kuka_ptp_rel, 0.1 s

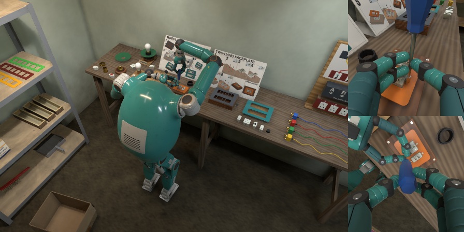R joints 122 33 -81 87 108 -86 111, 450 53 1038, 2 2 -100, 85 -53 0, 12, tips 0 -15 145, 12 17 146, -12 12 146. L joints 25 39 -12 119 81 -52 52, 456 73 914, 37 -87 -33, -92 -39 -1, 1, tips 0 15 146, 12 -3 145, -12 -2 145. Torso joints 451. Base. Camera -874 -666 2171, 59 34 -73, 50 -87 0

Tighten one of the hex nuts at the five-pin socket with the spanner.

R: PTP_REL {A1 1.74, A2 0.33, A3 -1.90, A4 0.27, A5 1.67, A6 1.38, A7 8.96}
R: GRIP(0.0)
L: PTP_REL {A1 0.14, A2 0.12, A3 0.17, A4 0.31, A5 -0.06, A6 -0.06, A7 0.28}
L: GRIP(0.0)
SET_torso({t1 -1.1})
